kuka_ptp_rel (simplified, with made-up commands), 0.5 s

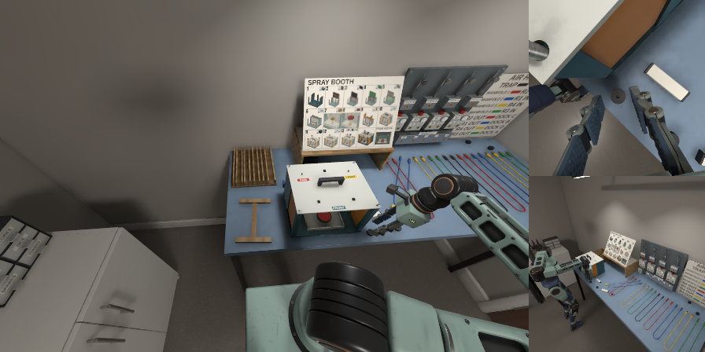R joints 114 90 86 114 -79 79 -61, 296 -319 69, 12 21 -97, 86 -51 0, 41. Torso joints 434. Base. Head -5 49. Camera -2 129 728, 66 -5 -75, -8 -100 0

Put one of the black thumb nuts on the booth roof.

PTP_REL {A1 -0.15, A2 3.50, A3 -3.44, A4 -1.03, A5 -4.39, A6 -1.69, A7 -0.79}
SET_torso({t1 7.2})
